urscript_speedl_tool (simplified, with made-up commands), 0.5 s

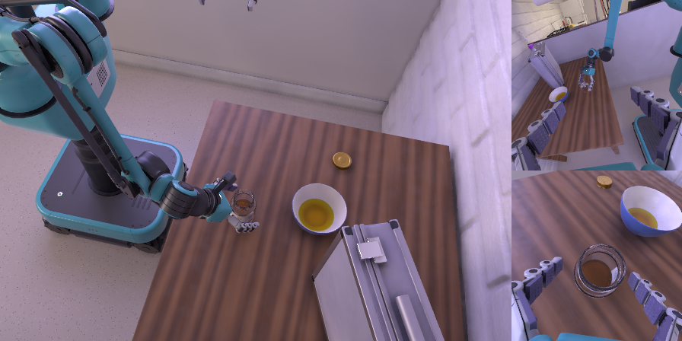R 35 965 478, 60 74 32, 47 0 -88, 116. L -36 643 889, -15 43 -89, -98 5 19, 116. Camera 1005, 6 85 52, 100 -7 0

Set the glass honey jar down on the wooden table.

right: speedl(in_tool([0.003, 0.001, -0.103, 0.00, 0.00, 0.00]), a=5)
right: rq_move(0)
left: speedl(in_tool([0.000, 0.000, 0.000, 0.00, 0.00, 0.00]), a=5)
left: rq_move(0)
